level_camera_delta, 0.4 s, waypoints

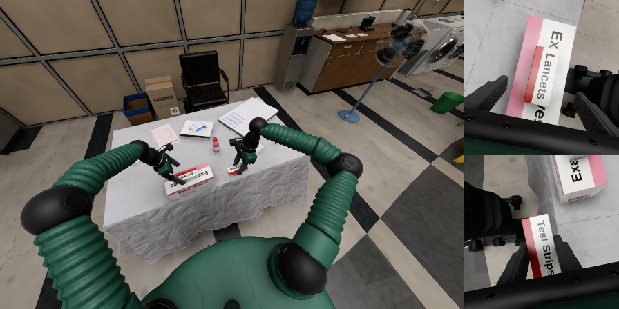R 26 653 420, -29 95 -13, -42 0 91, 40. L -272 695 419, 32 93 16, 42 1 -91, 110. Base. Camera 848, 0 79 62, 100 0 0

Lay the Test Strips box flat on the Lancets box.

R499500500500500500491 L395446428499500500500 B500500500
